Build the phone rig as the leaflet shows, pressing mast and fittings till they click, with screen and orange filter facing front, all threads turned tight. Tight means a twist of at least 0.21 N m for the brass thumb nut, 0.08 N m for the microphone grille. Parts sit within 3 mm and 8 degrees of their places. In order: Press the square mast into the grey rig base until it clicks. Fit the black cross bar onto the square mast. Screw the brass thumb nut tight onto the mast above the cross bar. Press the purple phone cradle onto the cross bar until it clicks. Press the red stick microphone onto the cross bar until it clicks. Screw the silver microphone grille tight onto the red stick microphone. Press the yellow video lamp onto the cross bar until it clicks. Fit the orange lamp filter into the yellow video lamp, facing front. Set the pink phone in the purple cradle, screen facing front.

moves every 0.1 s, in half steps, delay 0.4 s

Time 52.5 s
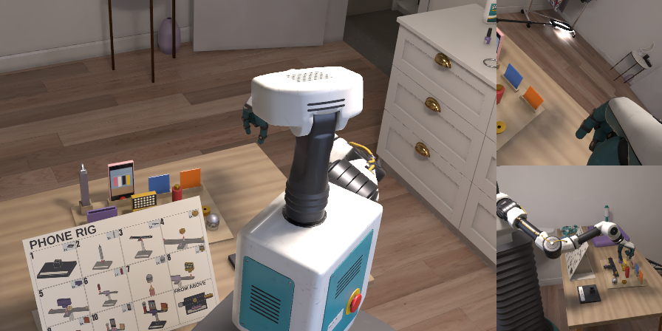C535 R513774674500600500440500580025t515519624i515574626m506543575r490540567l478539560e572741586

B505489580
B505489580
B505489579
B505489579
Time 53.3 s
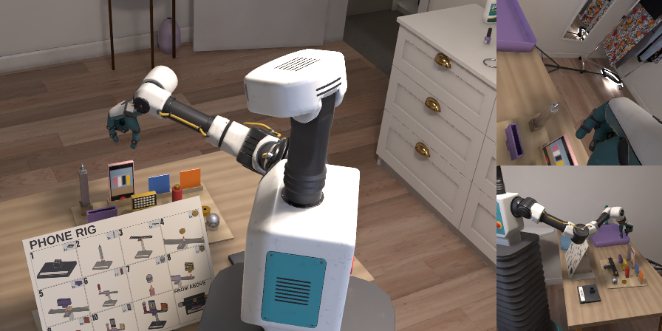C535 R427774657500600500411500545025t515519624i515574626m506543575r490540567l478539560e520741604

B503493548
B502494539
B502496530
B501498520
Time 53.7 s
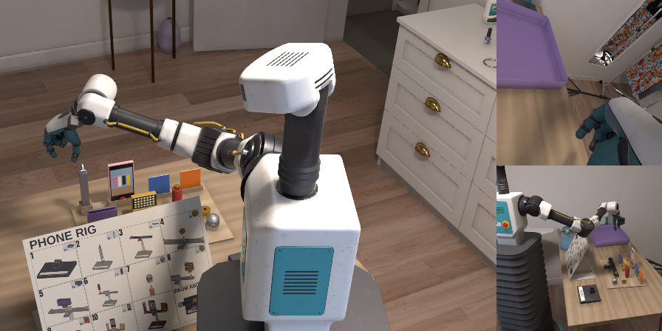C535 R394774637500600500403500526025t515519624i515574626m506543575r490540567l478539560e494741604

B500499510
hold
hold
hold
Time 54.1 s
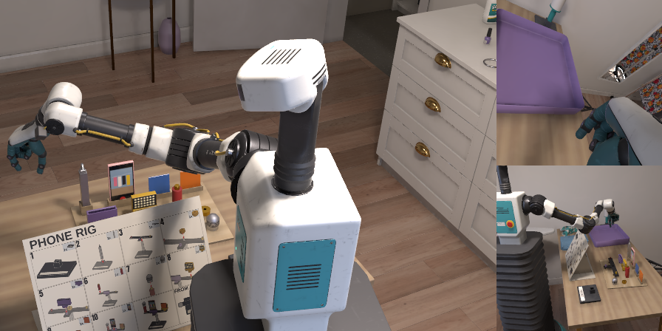C535 R377774624501600500401501515025t515519624i515574626m506543575r490540567l478539560e479741602

hold
hold
R508500510500508500500
R517504522500516500500
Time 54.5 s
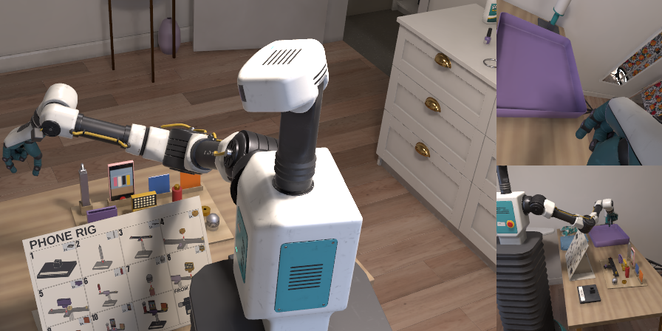C535 R377774623500600500401500514025t515519624i515574626m506543575r490540567l478539560e477741601

R526510535500526500500
R531514544500534500500
R533514549500536500500
R534514551501538502500
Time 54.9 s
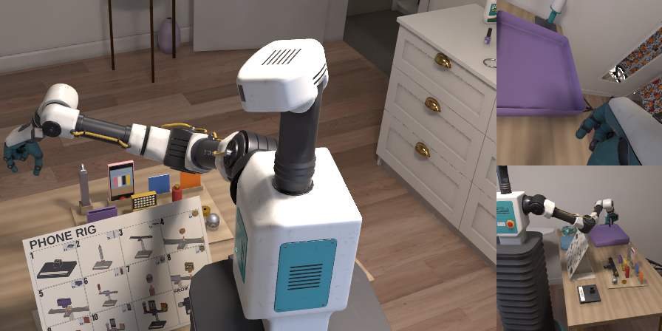C535 R377775625501600500402501518025t515519624i515574626m506543575r490540567l478539560e478740602

R534516551502538499500
R533516549502538499500
R533516549500538500500
R534516551500538500500
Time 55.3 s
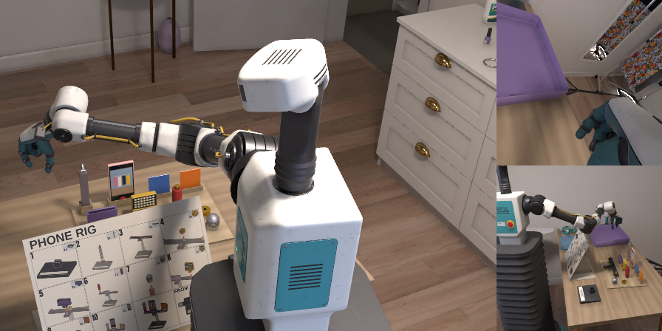C535 R383778634500600499409500540025t515519624i515574626m506543575r490540567l478539560e484739606

R534516551500536500500
R533516549502536499500
R533514549502538499500
R533516549500538500500
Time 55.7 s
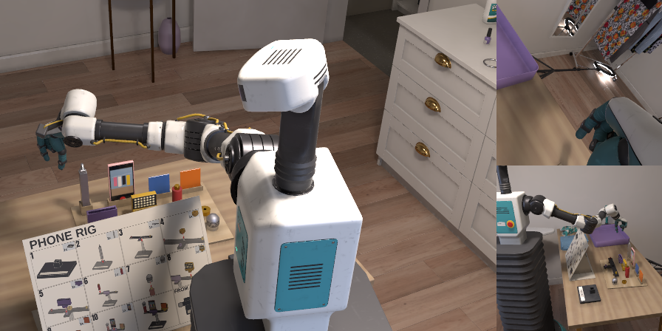C535 R390782646500600499423500564025t515519624i515574626m506543575r490540567l478539560e488737608

R533516548500536500500
R529516543502532499500
R521522526502522499500
R512526510502512499500
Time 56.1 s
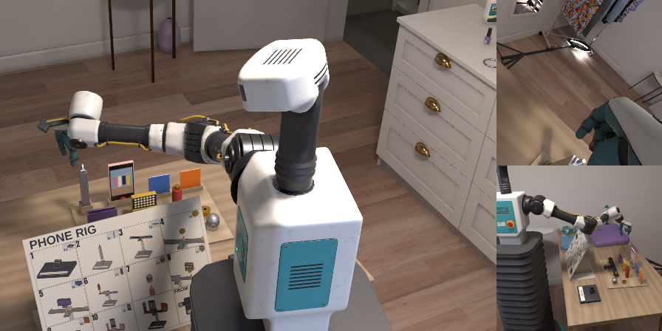C535 R397786657500600500444500583025t515519624i515574626m506543575r490540567l478539560e488738608

R505516502
R504504499
hold
R503496497
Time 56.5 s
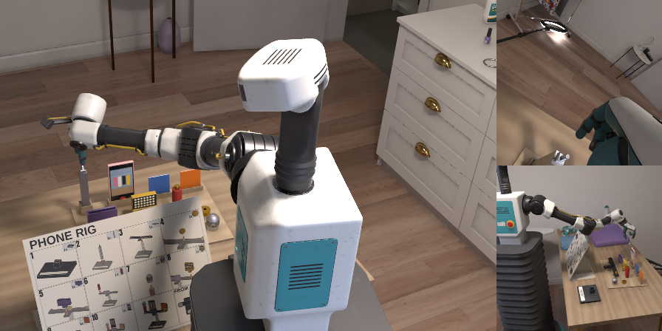C535 R401792665500600500461500592025t515519624i515574626m506543575r490540567l478539560e485740605

R504498499
R504514500
R507532502499502503500
R506544498
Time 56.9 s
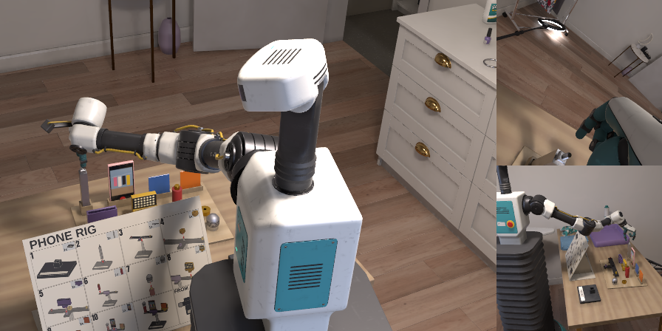C535 R402793665500600500462500593025t515519624i515574626m506543575r490540567l478539560e484742604

R504546499
R500544496
R502536495
R502518495
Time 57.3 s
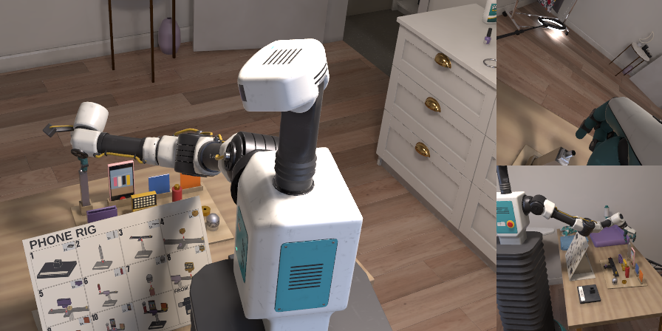C535 R402798666499600499463500593025t515519624i515574626m506543575r490540567l478539560e483744602

hold
hold
hold
hold
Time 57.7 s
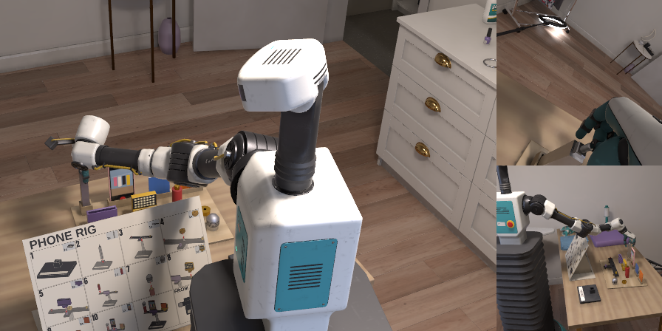C535 R402808666499600499463500593025t515519624i515574626m506543575r490540567l478539560e479747598

hold
R504494499
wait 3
Rt500505500i500495500
hold
Rt500505500i500495500
Rt500504500i500494500
Rt500504500
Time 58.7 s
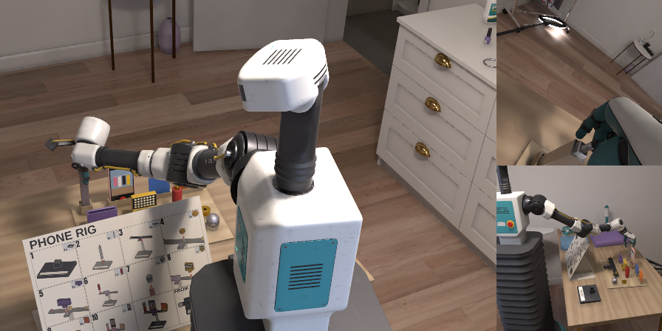C535 R402808666499600500463500593025t515519624i515574626m506543575r490540567l478539560e479748597

Rt500504500i500494500
Rt500504500i500494500
Rt500504500i500494500
Rt499504500i500494500
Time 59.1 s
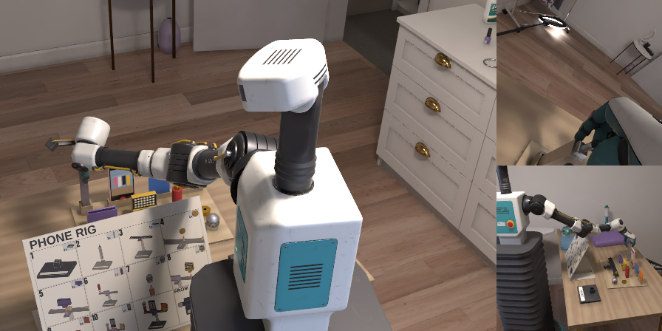C535 R402808666499600500463500593016t515525624i515568626m506543575r490540567l478539560e479748597

Rt500505499i501493498m500500499r500500499l501500499
Rt501518494i503482492m500500497r500500497l501500498
Rt504530488i506472486l501500497
R503484497t504533485i506470484m500500497r500500497
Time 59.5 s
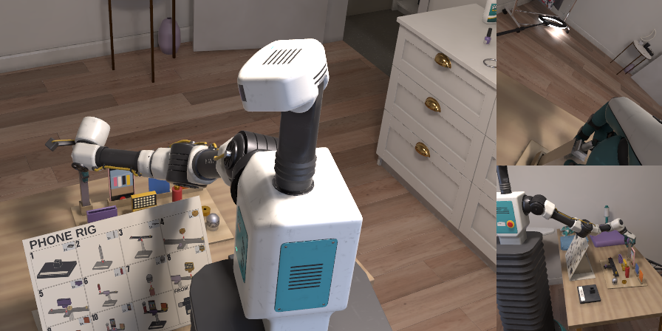C535 R402808666499600500463500593009t515529624i516562626m506543575r490540567l478539560e479748597

R503462497t504533485i506469484m500500497r500500497l501500497
R504436494m500500497r500500497
R504414488t504532486m500500497r500500497l500500498
R502404476500504500500m500500497r500500497l500500498
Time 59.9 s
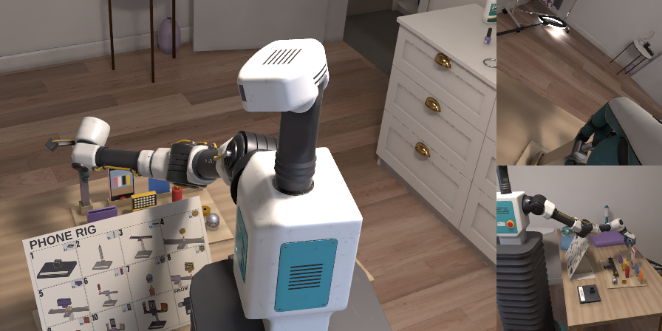C535 R402808666499600500463500593006t515530624i516559625m506544573r490540564l479539558e479748597

R500404460499506498500
R499412445499506498500m500500497r500501497l500501498
R498424437500508500500
R499442441500508500500m500500497l500501498
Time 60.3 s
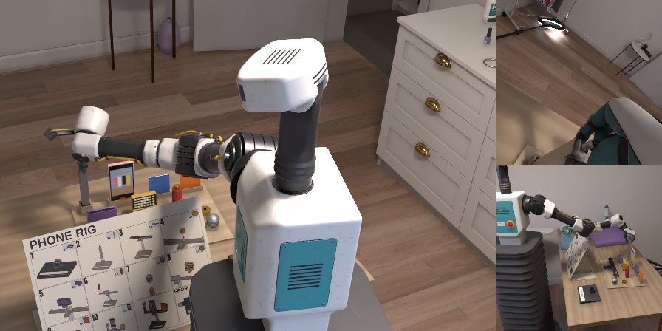C535 R402797665499600500463500593005t515531624i516559625m506544569r490540561l479539555e485743603

R500460455497506499500
R500474472497504499500m500501498r500501499l500501499
R500486487
hold
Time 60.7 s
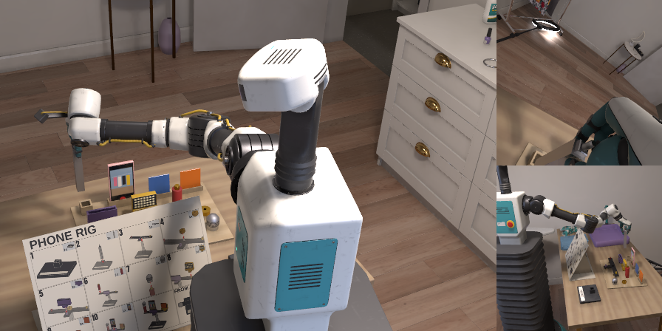C535 R402780655499600501467499595006t515531624i516559625m506544566r490540558l479540553e490734611

Rt505532486r499502499
R503496497
B499500501
B494500502
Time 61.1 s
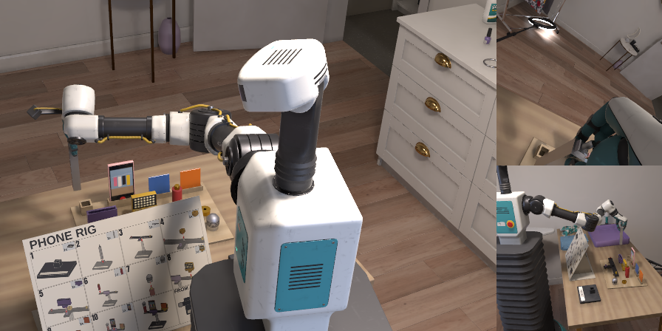C535 R401774649500600500471500596006t515531624i516559625m506545563r490541557l478541551e490732611

B488499504
B482498506
B475498507
B469497509
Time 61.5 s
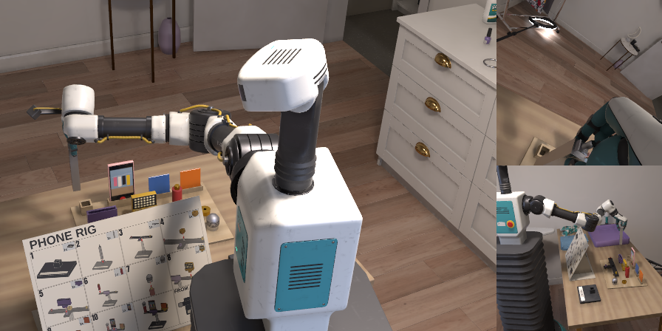C535 R401775649500600500470500596006t516531624i516559625m506545563r490543556l478541551e490732611

B463496511
B458496513
B453496515
B448495517
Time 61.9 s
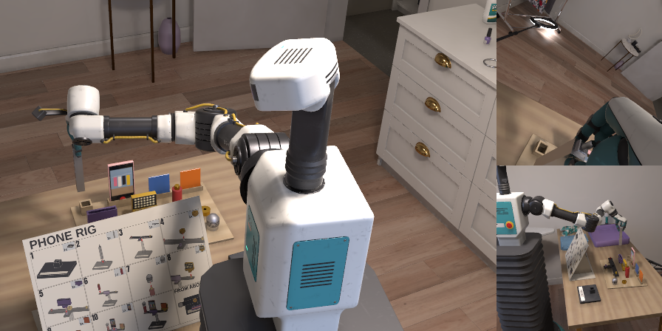C535 R405775649500600500469500595006t516531624i516559625m506545563r490543556l478541551e496732613

B443494518
B440494519
B437494520
B434493521
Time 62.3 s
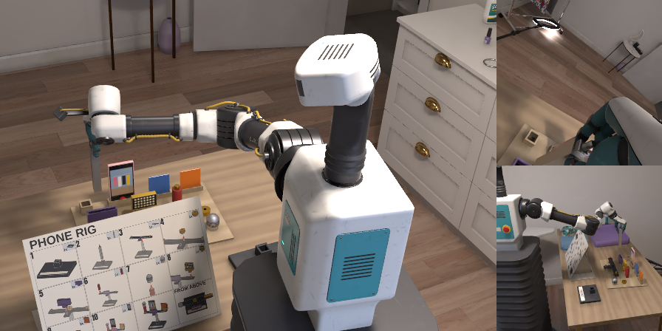C535 R417775650500600500465500594006t516531624i516559625m506545563r490543556l478541551e508732617

B431493521
B429493522
R504496499 B426493523
B426492523
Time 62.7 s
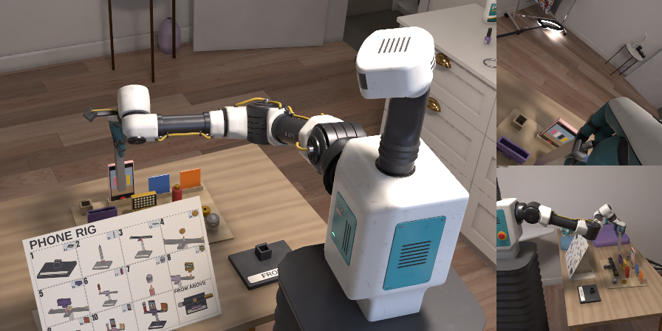C535 R433775651500600500460500592006t516531624i516559625m506545563r490543556l478541551e525732623

B426492523
B427492523
B428493523
B428493523
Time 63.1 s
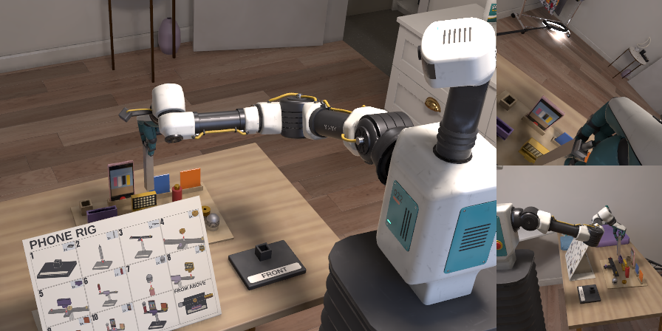C535 R452775654500600500454500589006t516531624i516559625m506545563r490543556l478541551e546732632

B431493522
B433493521
B436494520
B439494519
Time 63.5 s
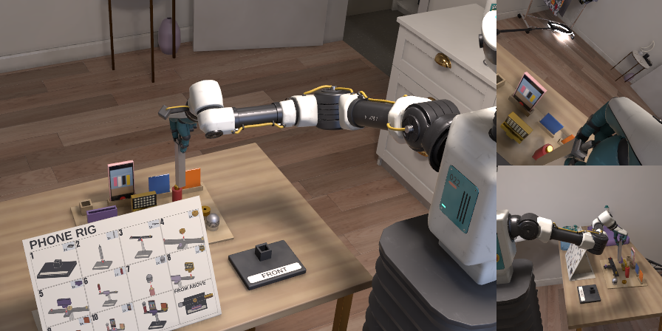C535 R471775658500600500448500585006t516531624i516559625m506545563r490543556l478541551e567732643

B443494518
B448495516
B452496515
B457496513
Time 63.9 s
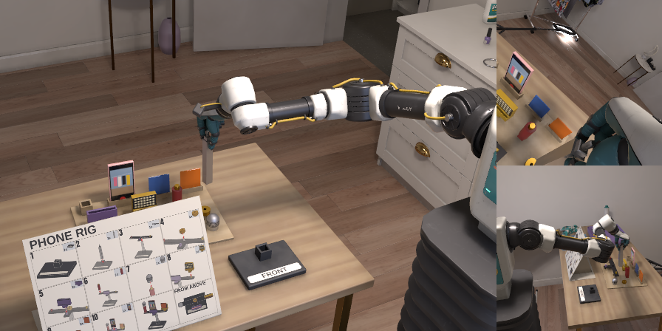C535 R489774663500600500443500582006t516531624i516559625m506545563r490543556l478541551e585732655

B463496512
B469497510
B475498508
B480498506
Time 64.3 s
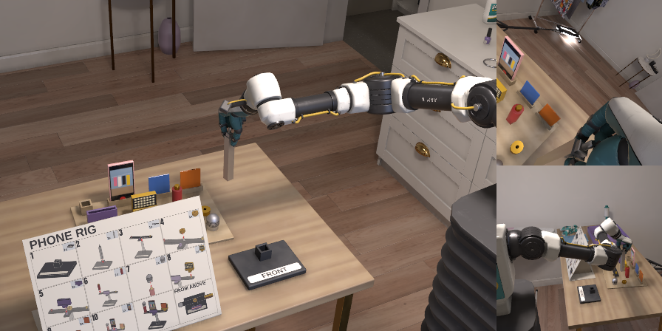C535 R503774669500600500439500579006t516531624i516559625m506545563r490543556l478541551e599732664

B487499504
B493500502
Rt506532486i506469485
hold
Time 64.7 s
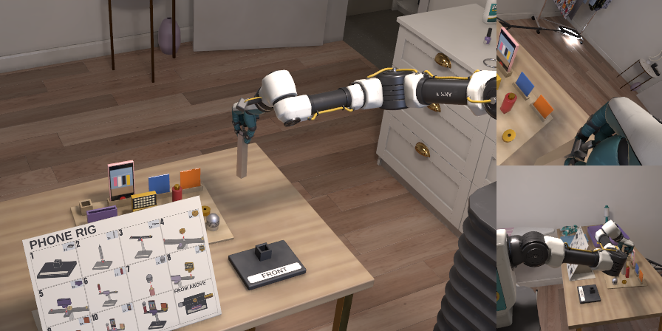C535 R511774672500600499436500577006t516531624i516559625m506545563r490543556l478541551e607733670

hold
hold
hold
R507496495
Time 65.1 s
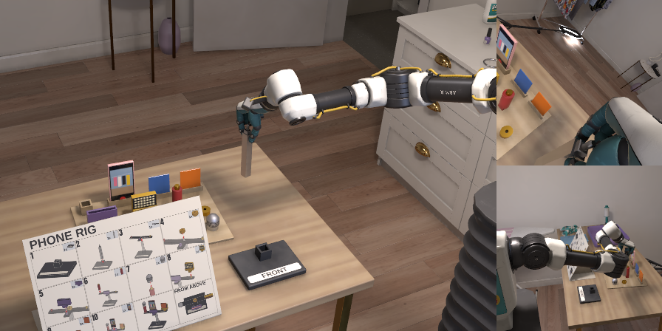C535 R513774673500600500436500576006t516531624i516559625m506545563r490543556l478541551e609732672

R511502477500504500500t501532486i506469484
R517512453500508500500
R524522427501512502500
R530526408503516501500
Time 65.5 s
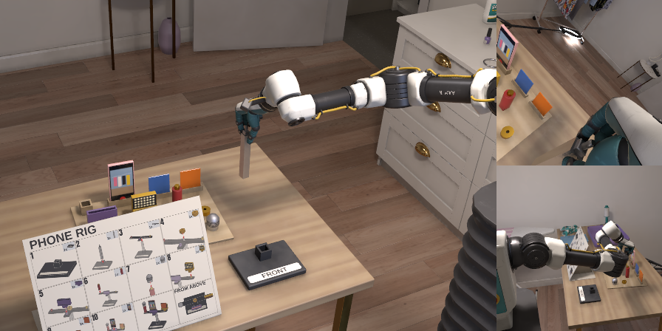C535 R513775672500600500436500576006t519531624i516559625m506545563r490543556l478541551e609732672

R532530398502518499500
R532530396502518499500
R532532396501518502500
R532534396501518502500
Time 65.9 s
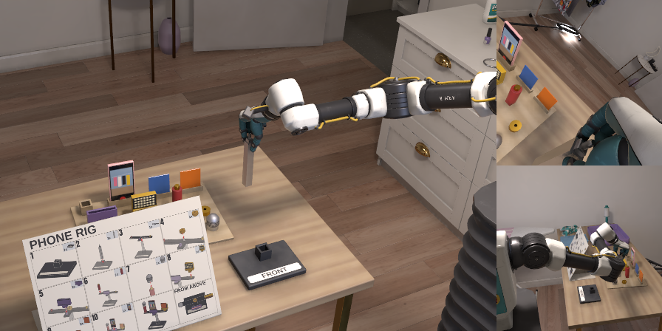C535 R516778664499600500439500580006t518531624i516559626m506545563r490543556l478541551e609740667

R532532403502516499500
R529530412502514499500
R521532441500510500500t500532486
R512532470500506500500
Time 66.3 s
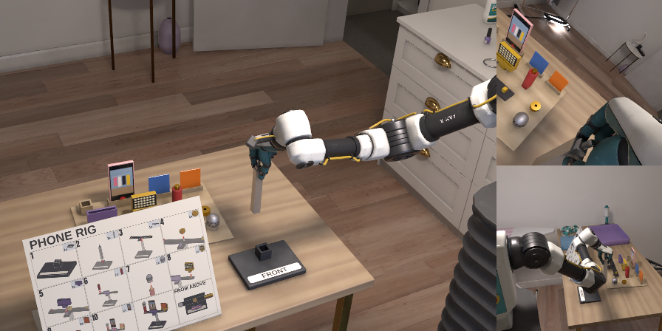C535 R522785642499600501451499587006t518531624i516559626m506545563r490543556l478541551e609759646

R505520492
R504504499
hold
hold
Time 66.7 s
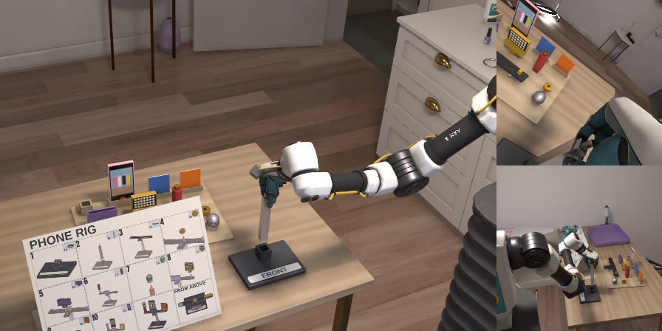C535 R527792625499600502460498591006t518531624i516559626m506545563r490543556l478541551e612767626

R501502497501500504500
R500510500504500505500
R501514502
R501514502
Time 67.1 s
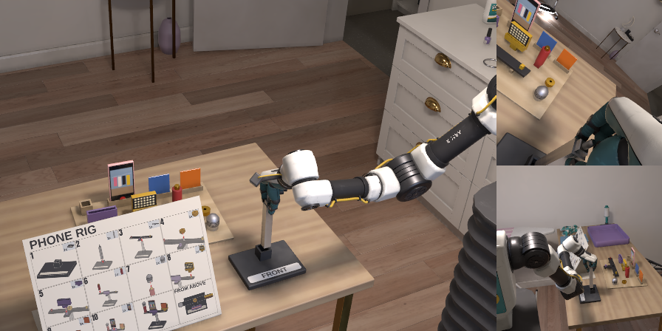C535 R528795624499600502461498592006t515531624i516560626m506545563r490543556l478541551e613768625

R502520499t506531486i506468483
R502524499
R502528499
R502526499
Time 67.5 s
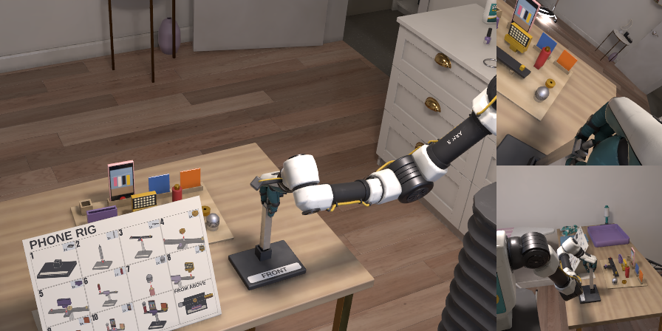C535 R527797624497600503461496592006t514531624i516560626m506545563r490543556l478541551e614769624

R503514497
hold
hold
hold
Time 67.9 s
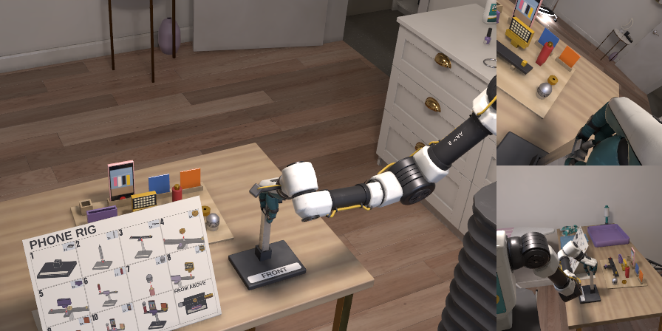C535 R527803624497600504461495592006t515531624i516559625m506545563r490543556l478541551e615770624

R502502499
R502504499
R502512499
R502520499
R504524499
R504528499
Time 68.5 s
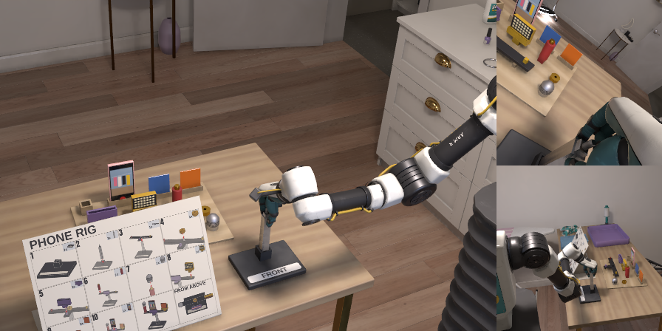C535 R527805624497600504461495592006t515531624i516559625m506545563r490543556l478541551e615770623

Rt504531487
R504524499
R504512499
R504500499
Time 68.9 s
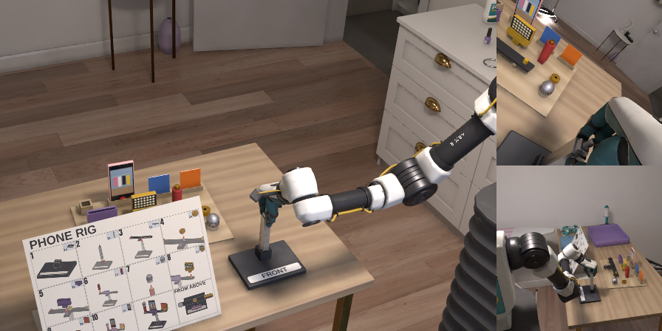C535 R527806624495600504461495592006t515532623i516560625m506545563r490543556l478541551e615770623

R503494497
R503488497
hold
hold
